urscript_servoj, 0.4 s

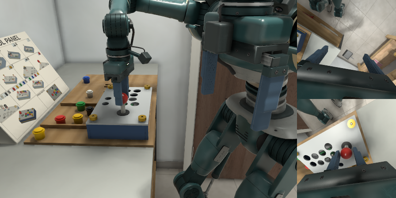R joints 103 28 -105 105 -80 79 -71, 422 -78 117, -1 0 -100, 57 82 -1, 40. L joints 106 71 -78 124 -70 109 -123, 335 289 256, 0 0 -100, 0 100 0, 110. Torso joints 408. Base. Camera 546 537 401, -29 -86 -42, -95 32 -1
servoj([1.8015, 0.4839, -1.8368, 1.8301, -1.4022, 1.3755, -1.2310]) # right
rq_move(161) # right
servoj([1.8532, 1.2337, -1.3698, 2.1575, -1.2196, 1.8998, -2.1494]) # left
rq_move(0) # left
set_torso([0.408])
set_base([0.000, 0.000, 0.0000])

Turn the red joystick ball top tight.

servoj([1.7720, 0.4949, -1.7982, 1.8354, -1.4270, 1.4017, -2.1355]) # right
servoj([1.8552, 1.2326, -1.3685, 2.1556, -1.2172, 1.9022, -2.1491]) # left
set_torso([0.407])
